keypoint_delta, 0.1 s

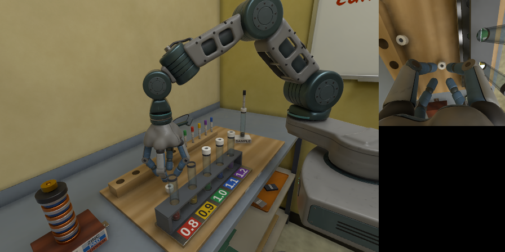R -86 332 489, 0 100 0, -9 0 -100, 36, tips 0 -28 158, 27 0 157, 0 27 158, -28 0 157. Base. Camera 424, -2 36 93, 100 6 0

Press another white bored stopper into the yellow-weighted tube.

R500506500500500504499500495t500499499i500500500m500501500r500500500 B500500500
